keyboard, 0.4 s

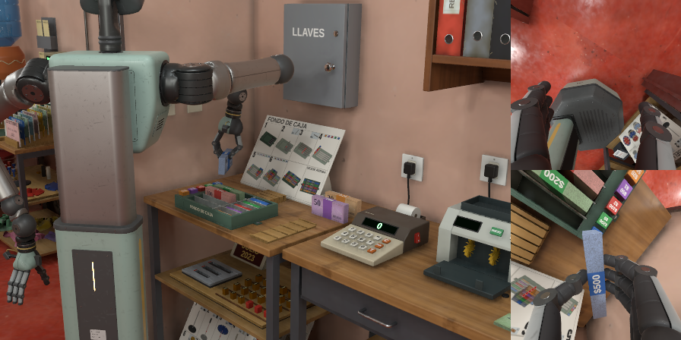R -114 558 2268, -19 98 3, -97 -20 16, 18, tips 0 -19 144, 23 17 146, 0 17 146, -23 17 146. L -765 945 1915, 0 100 0, 39 0 92, 126, tips 0 76 145, 23 -74 147, 0 -74 147, -23 -74 147. Base. Camera 1518, 0 26 96, 100 0 0

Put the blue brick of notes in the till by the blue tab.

R> d42 s92 q32 j3 x14
